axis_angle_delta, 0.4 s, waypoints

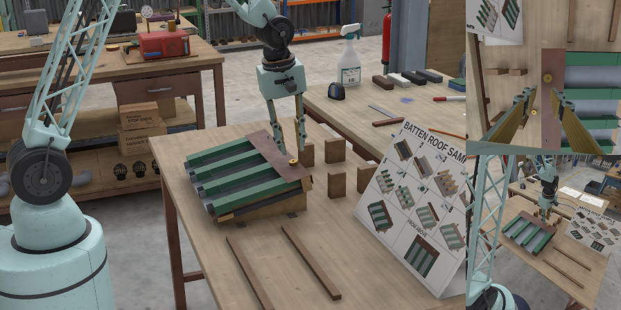R 584 -416 169, 13 -6 -99, -59 80 -13, 38. Base. Camera -902 -1069 816, 80 46 -38, 47 -88 -6

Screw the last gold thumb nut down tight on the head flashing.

position: 4.8 2.0 0.1; rotation: 0.01 0.08 1.00 28.5
base: 0.0 0.0 0.0
